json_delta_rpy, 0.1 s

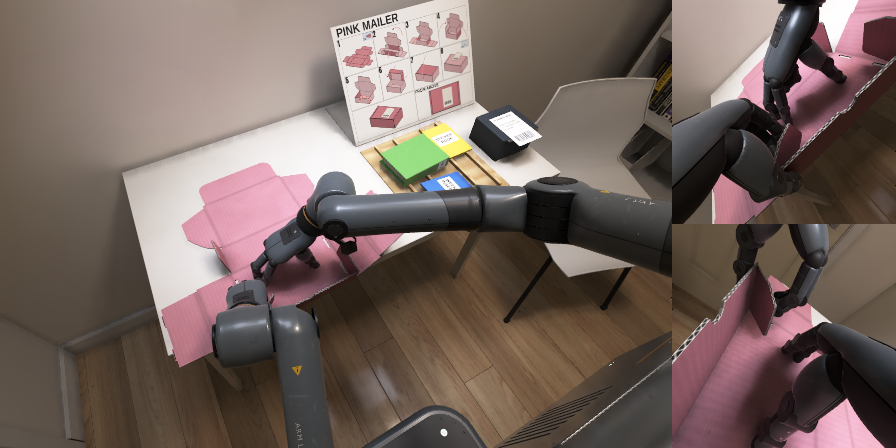R 555 133 796, 3 4 -100, 15 99 5, 96, tips 17 -14 122, 29 104 124, 6 105 124, -13 40 66. L 474 219 829, 1 0 -100, -99 16 -1, 30, tips 17 -25 124, 26 -74 125, 6 -69 124, -14 -68 121. Base. Camera 167 225 1501, 52 -28 -81, -48 -88 0

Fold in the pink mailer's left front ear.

{"right": {"grip": 0.91}, "left": {"position": {"x": -1.5, "y": -0.2, "z": -0.2}, "rotation": {"roll": -0.2, "pitch": -0.1, "yaw": 0.9}, "grip": 0.29, "thumb": {"thumb_x": 1.0, "thumb_y": 0.0, "thumb_z": 0.0}, "middle": {"middle_x": 0.0, "middle_y": 1.0, "middle_z": 0.0}, "ring": {"ring_x": 0.1, "ring_y": 1.2, "ring_z": 0.0}}}
